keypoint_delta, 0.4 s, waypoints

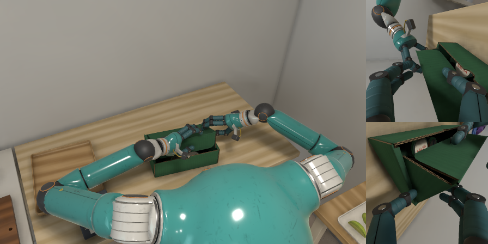R 130 909 963, -79 58 21, -61 -76 -21, 47, tips 0 -29 144, 12 38 146, -12 33 146. L 65 873 871, 73 35 59, -27 94 -22, 59, tips 0 40 145, 12 -36 147, -12 -36 146. Base. Camera 1028, 2 67 74, 100 -3 0

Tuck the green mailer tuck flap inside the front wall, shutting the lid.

R482492499533523500514536480t500495501i500500500m500500500 L501516497496504501500495502t500503500i500499500 B500500500
